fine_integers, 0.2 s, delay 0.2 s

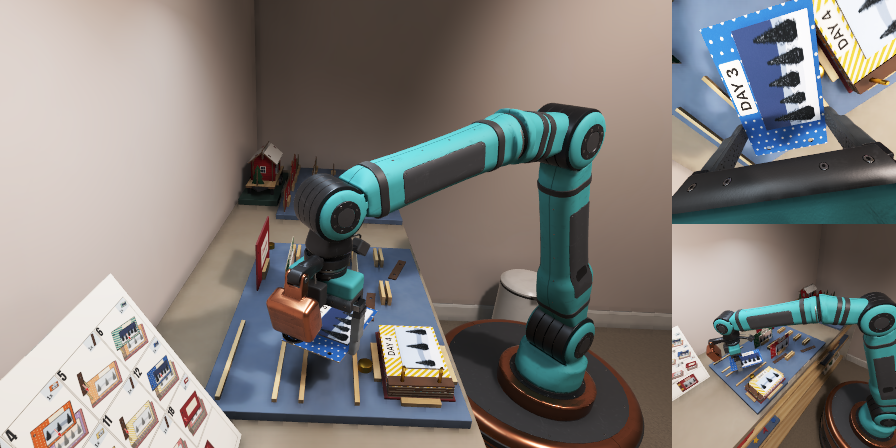R 398 -691 97, 0 -1 -100, 54 84 -1, 104. Base. Camera 969 -741 532, -92 10 -38, 9 99 5
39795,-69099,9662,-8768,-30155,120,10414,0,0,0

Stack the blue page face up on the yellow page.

40392,-57646,9958,-3495,-31225,0,9818,-8,-10,2
